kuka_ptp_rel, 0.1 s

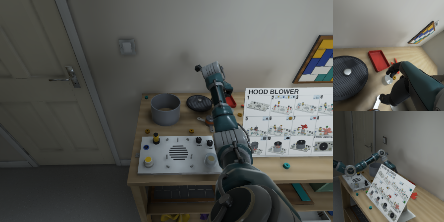R joints 30 50 27 61 -10 -90 52, 392 -756 994, -3 -3 -100, -20 -98 3, 57, tips 15 11 125, 24 83 125, 6 83 125, -10 40 66, -22 39 59. Torso joints 762. Base. Head -46 40. Camera 112 -68 1493, 53 -55 -65, -72 -69 0

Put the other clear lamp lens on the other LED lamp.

PTP_REL {A1 1.27, A2 0.85, A3 0.13, A4 -4.01, A5 -1.33, A6 1.07, A7 2.74}
